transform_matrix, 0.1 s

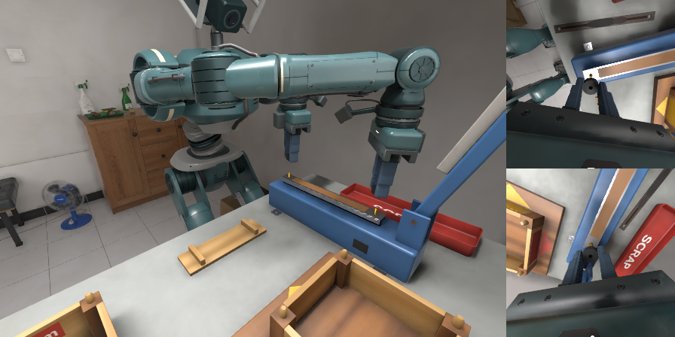R 576 -16 932, -1 -1 -100, -59 81 0, 26. L 349 -7 933, 0 2 -100, 88 -47 -1, 25. Base. Camera 714 -455 1149, -69 60 -40, 66 75 -2
right matrix: -0.806 -0.592 -0.012 0.576 -0.592 0.806 -0.008 -0.016 0.014 0.001 -1.000 0.932; gripper: 0.026
left matrix: 0.473 0.881 0.003 0.349 0.881 -0.473 0.018 -0.007 0.017 -0.006 -1.000 0.933; gripper: 0.025
base: 0.000 0.000 0.000

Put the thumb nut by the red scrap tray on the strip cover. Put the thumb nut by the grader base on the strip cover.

right matrix: -0.806 -0.591 -0.003 0.578 -0.591 0.806 -0.008 -0.015 0.007 -0.005 -1.000 0.933; gripper: 0.013
left matrix: 0.472 0.881 0.005 0.349 0.881 -0.472 0.013 -0.010 0.014 -0.001 -1.000 0.934; gripper: 0.013
